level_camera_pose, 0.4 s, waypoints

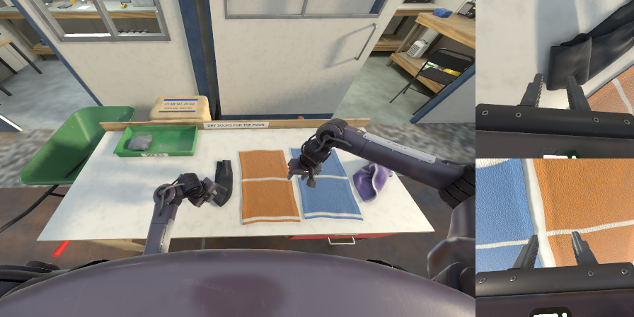R 254 610 335, 0 100 9, -100 -1 4, 50. L -122 682 277, 18 96 21, 63 -27 73, 36. Base. Head 0 54. Camera 1570, 0 81 58, 100 0 0
R564652334500600509400499504050 L470670319518596521563473573036 B500500500 E500500

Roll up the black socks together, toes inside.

L473681321513598516563479575048
